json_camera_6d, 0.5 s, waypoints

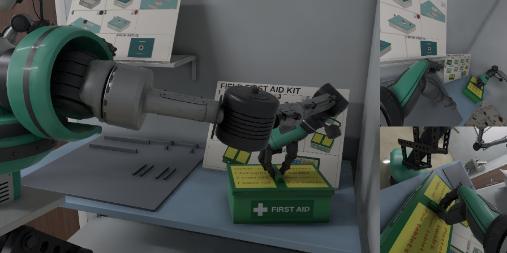R 219 111 982, -1 86 50, -100 -3 2, 9, tips 14 33 124, 23 57 126, 6 57 125, -10 43 56, -22 42 51. L -262 -208 1098, 72 64 -25, -55 32 -77, 96, tips 15 12 123, 21 -106 124, 4 -106 125, -13 -107 122, -28 -104 102. Base. Camera 507, -1 -96 -29
{"right": {"position": [0.219, 0.111, 0.982], "rotation": [-0.033, 0.503, -0.864, -0.999, -0.029, 0.021], "gripper": 0.009, "thumb": [0.014, 0.033, 0.124], "index": [0.023, 0.057, 0.126], "middle": [0.006, 0.057, 0.125], "ring": [-0.010, 0.043, 0.056], "little": [-0.022, 0.042, 0.051]}, "left": {"position": [-0.262, -0.208, 1.098], "rotation": [0.415, -0.696, -0.586, -0.554, 0.318, -0.770], "gripper": 0.096, "thumb": [0.015, 0.012, 0.123], "index": [0.021, -0.106, 0.124], "middle": [0.004, -0.106, 0.125], "ring": [-0.013, -0.107, 0.122], "little": [-0.028, -0.104, 0.102]}, "base": [0.000, 0.000, 0.000]}

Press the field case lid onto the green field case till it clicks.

{"right": {"position": [0.219, 0.107, 0.981], "rotation": [-0.031, 0.502, -0.864, -0.999, -0.028, 0.020], "gripper": 0.000, "thumb": [0.017, 0.052, 0.118], "index": [0.022, 0.048, 0.122], "middle": [0.006, 0.050, 0.122], "ring": [-0.010, 0.044, 0.056], "little": [-0.022, 0.042, 0.051]}, "left": {"position": [-0.261, -0.209, 1.098], "rotation": [0.416, -0.696, -0.586, -0.554, 0.317, -0.770], "gripper": 0.096, "thumb": [0.015, 0.012, 0.123], "index": [0.021, -0.106, 0.124], "middle": [0.004, -0.106, 0.125], "ring": [-0.013, -0.107, 0.122], "little": [-0.028, -0.104, 0.102]}, "base": [0.000, 0.000, 0.000]}
